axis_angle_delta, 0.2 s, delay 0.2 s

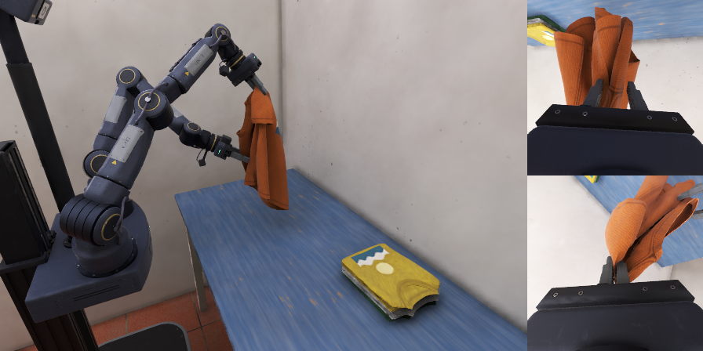R 632 16 551, 59 -16 -79, -54 66 -53, 4. L 573 67 305, 84 -27 -47, 31 95 0, 43. Base. Camera 210 -984 731, 35 84 -42, 92 -40 -4

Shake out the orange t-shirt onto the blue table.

right position: 0.0 0.0 0.0; gripper: 0.6
left position: 0.0 0.0 0.0; gripper: 4.4
base: 0.0 0.0 0.0
